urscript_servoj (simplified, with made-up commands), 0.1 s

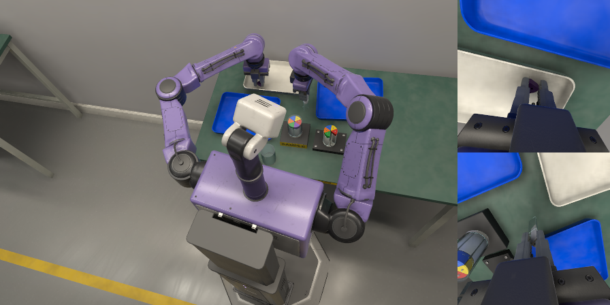R joints 130 0 48 78 -16 -82 -13, 520 7 89, 0 -2 -100, 100 -3 1, 12. L joints 94 41 85 83 -52 -107 -92, 575 212 26, 0 0 -100, -21 98 0, 18. Torso joints 591. Base. Camera -252 -227 1257, 35 31 -88, 37 -91 -17
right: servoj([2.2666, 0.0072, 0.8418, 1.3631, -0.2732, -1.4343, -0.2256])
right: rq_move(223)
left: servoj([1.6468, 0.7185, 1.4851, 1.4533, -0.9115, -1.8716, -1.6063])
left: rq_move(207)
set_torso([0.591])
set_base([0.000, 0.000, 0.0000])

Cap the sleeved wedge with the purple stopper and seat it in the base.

right: servoj([2.2446, 0.0061, 0.8280, 1.3804, -0.3060, -1.3805, -0.2381])
right: rq_move(234)
left: servoj([1.6472, 0.7173, 1.4847, 1.4529, -0.9113, -1.8723, -1.6051])
left: rq_move(230)
set_base([0.000, 0.000, -0.0003])
